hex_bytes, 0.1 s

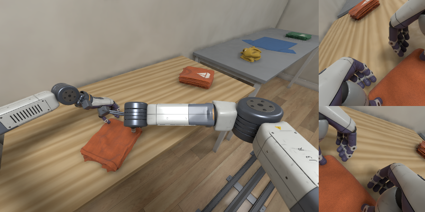R -108 472 405, -16 98 6, 6 -5 100, 33, tips 15 23 124, 21 71 125, 4 71 125, -12 71 122, -27 74 109. L -219 472 451, 16 98 -7, -63 5 -77, 32, tips 15 -24 124, 21 -71 125, 4 -71 125, -12 -71 122, -27 -74 109. Base. Camera 512, 0 66 75, 100 0 0

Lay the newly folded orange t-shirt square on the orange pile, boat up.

7FD7F9819800800800A7380080080080080080080080080080080080080080080080080581A800800800A8A800800800800800800800800800800800800800800800800800800
